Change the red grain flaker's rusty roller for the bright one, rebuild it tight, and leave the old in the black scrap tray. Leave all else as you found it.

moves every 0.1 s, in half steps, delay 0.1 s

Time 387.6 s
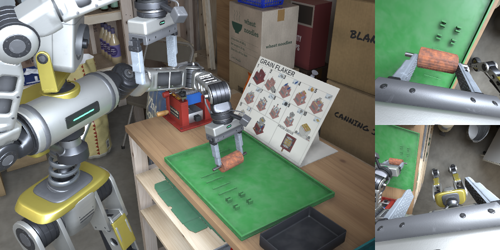C528 R479583458500600500446500416110e414550433 L526675505515598489419506441078e499636579

L578486396486484488500
L580486395486484488500
L578486396486484488500
L578484396486484488500
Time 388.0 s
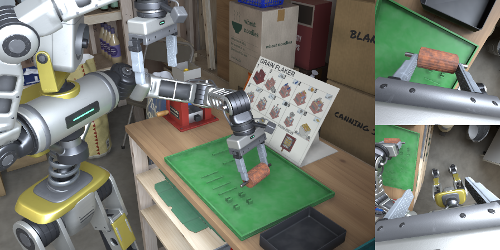C528 R479583457500600500446500416110e414550433 L543674483525596483427507431078e508644558

L578484396484484488500
L576486398484486488500
L570490407484486488500
L557504426486486488500
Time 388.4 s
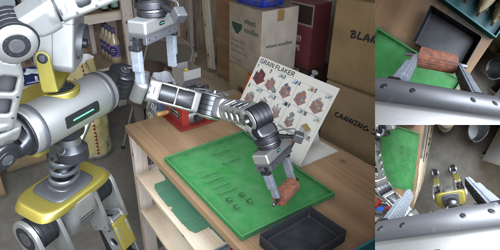C528 R479583457500600500446500416110e414550433 L559672461533592477436504423078e512643536

L540518447486488490500
L522522472490492491500
L509516490493496493500
L504506497
